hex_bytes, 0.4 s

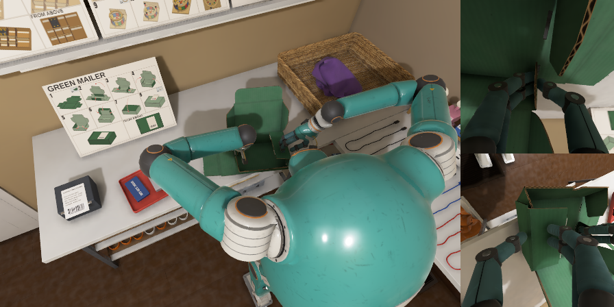R 242 852 605, -44 90 0, -88 -44 -16, 32, tips 0 -25 146, 12 24 147, -12 24 147. L 37 895 634, -10 90 42, -97 0 -23, 0, tips 0 6 144, 12 -9 146, -12 -8 146. Base. Camera 936, 1 83 56, 100 -2 0

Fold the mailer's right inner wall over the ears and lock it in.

8707D17CE83B8BBA1D6CD80070780180095E7F280090A80881980382D800800800FFF800805814800800800800800800800800800
